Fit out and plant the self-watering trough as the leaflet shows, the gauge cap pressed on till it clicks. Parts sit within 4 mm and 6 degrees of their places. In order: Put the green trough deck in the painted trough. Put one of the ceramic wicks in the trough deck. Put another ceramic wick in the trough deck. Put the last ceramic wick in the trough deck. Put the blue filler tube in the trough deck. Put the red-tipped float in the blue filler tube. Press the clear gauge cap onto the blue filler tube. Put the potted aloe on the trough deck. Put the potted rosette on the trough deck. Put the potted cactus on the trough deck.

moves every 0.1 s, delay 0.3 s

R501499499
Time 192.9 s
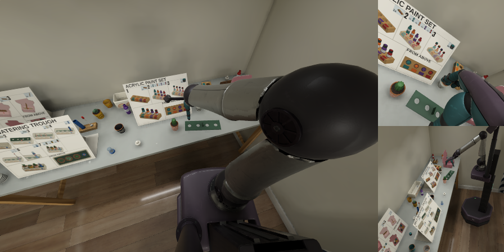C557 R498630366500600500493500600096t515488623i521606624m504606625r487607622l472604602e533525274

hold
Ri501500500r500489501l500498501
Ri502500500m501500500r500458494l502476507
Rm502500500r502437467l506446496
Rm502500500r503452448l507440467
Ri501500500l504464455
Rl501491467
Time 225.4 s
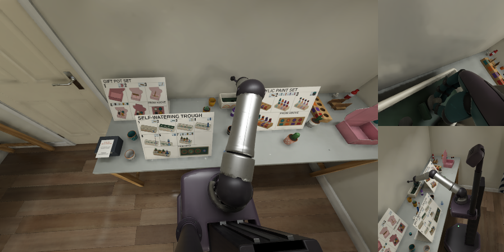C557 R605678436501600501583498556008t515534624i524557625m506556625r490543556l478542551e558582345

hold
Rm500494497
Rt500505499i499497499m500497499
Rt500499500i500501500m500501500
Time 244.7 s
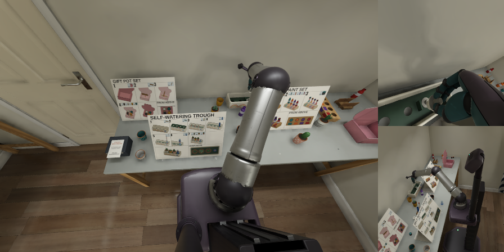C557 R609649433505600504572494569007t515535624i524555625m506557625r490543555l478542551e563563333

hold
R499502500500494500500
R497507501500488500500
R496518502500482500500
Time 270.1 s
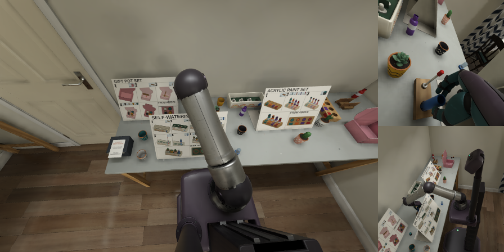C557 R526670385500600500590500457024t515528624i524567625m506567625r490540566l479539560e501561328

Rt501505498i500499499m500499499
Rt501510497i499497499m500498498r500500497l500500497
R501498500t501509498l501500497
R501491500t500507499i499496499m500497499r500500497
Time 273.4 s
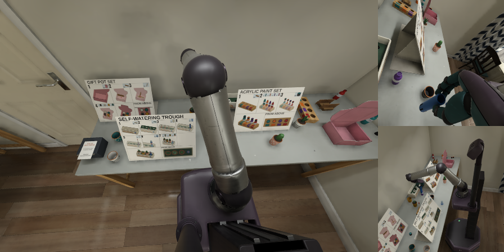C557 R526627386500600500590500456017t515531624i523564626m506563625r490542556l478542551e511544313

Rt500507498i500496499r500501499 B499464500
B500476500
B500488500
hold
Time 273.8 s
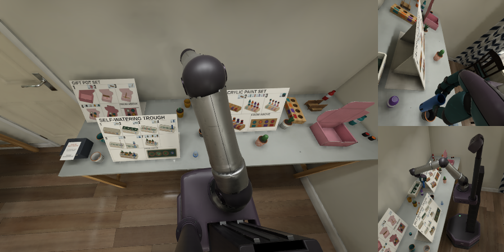C557 R525628385499600500590500456017t515531624i523564626m506563625r490542556l478542551e507544313

hold
hold
hold
hold
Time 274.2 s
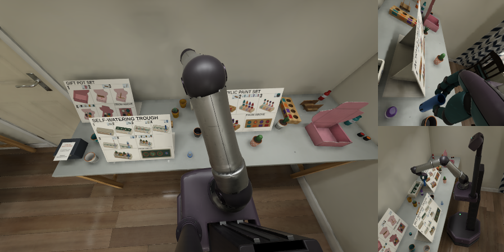C557 R526628386499600500590500456017t514531624i524564626m506563625r490543556l478542551e507544313

R502485500
R503469501500499500500
R506450505500495500500
R511439510500489500500
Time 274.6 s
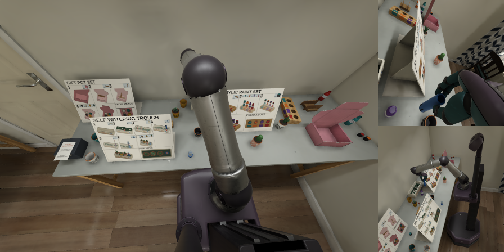C557 R526627386500600500590500456017t514531624i524564626m506563625r490543556l478542551e508544313

R518436519500484499500
R525439528501480499500
R532451538501478499500
R539465546501476499500
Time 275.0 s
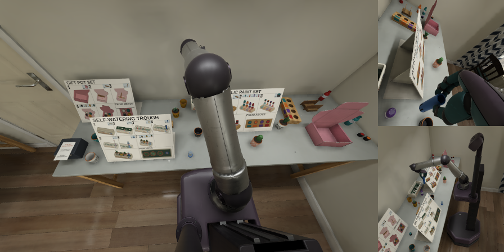C557 R527616387500600500592500460017t514531624i524564626m506563625r490543556l478542551e510541311

R543483551501476499500
R545501554501476499500
R544518552502477499500
R541532549502478499500
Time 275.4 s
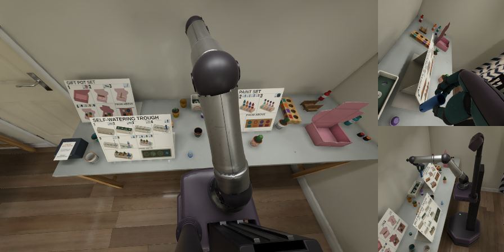C557 R535599398500600500598500481017t514531624i524564626m506563625r490543556l478542551e514540312

R537544544502480499500
R533552540502481500500
R528560534502483500500t502507498i499495498
R524565529502484500500
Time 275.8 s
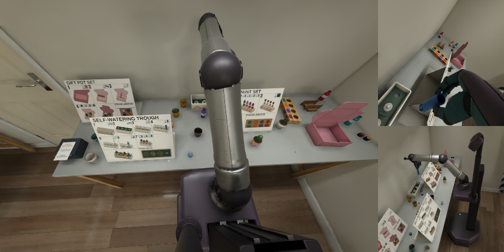C557 R547600412501600501600499503017t514531624i524564626m506563625r490543556l478542551e519545320

R520569523502485500500
R516571518502486500500
R512573514502488500500
R509574510501491500500
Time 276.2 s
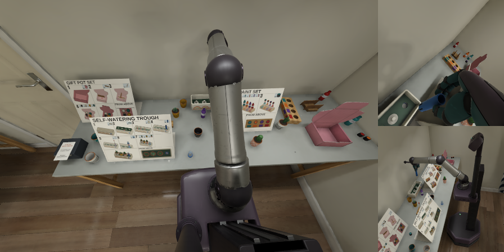C557 R558619426501600502597498525017t515531624i524563625m506563625r490543556l478542551e523551328

R506570506e503528521
R504562503
R502549500
R501537499
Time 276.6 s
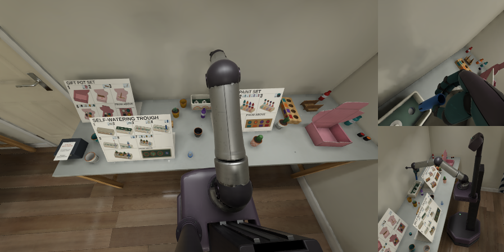C557 R562638431501600503593498537017t515531624i524564625m506562625r490543556l478542551e524558334

R500522499
R500511499
hold
hold
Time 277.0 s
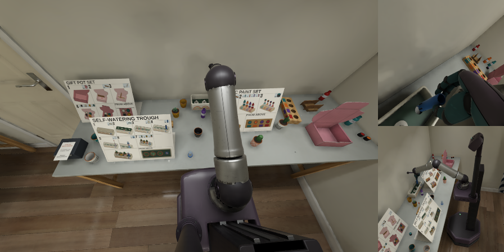C557 R563656433501600503591498540017t515531624i524564625m506562625r490543556l478542551e525566339

hold
hold
R500501499499500500500
R499503499497500499500
R499505499
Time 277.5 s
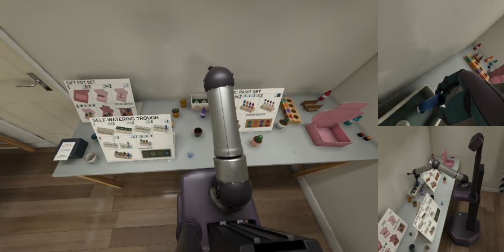C557 R563661433501600503591497540017t515531624i524564625m506562625r490543556l478542551e524567340

R500506500
R501507499
R501507499
R501507499
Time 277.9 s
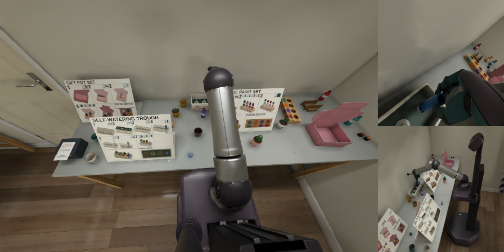C557 R563662433502600501591498540017t515531624i524564625m506562625r490543556l478542551e524568341

R500507499
R500507499
R500507499
R500507499
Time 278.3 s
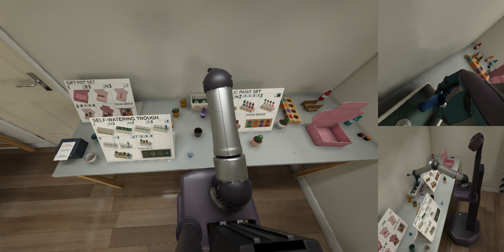C557 R563664433502600501591498540017t515531624i524564625m506562625r490543556l478542551e524570342

R500508499
R500508499
R500508499
R500507499
